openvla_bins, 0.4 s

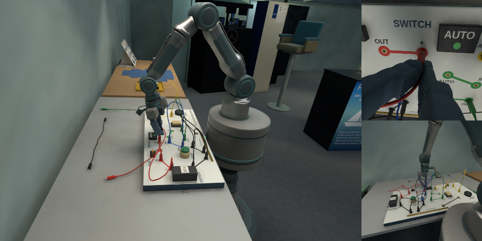R -101 63 1102, 18 90 40, 14 -42 90, 2. Base. Camera 629, 7 -90 -44

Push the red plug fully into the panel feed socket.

127 138 132 128 128 128 0 128 128 128
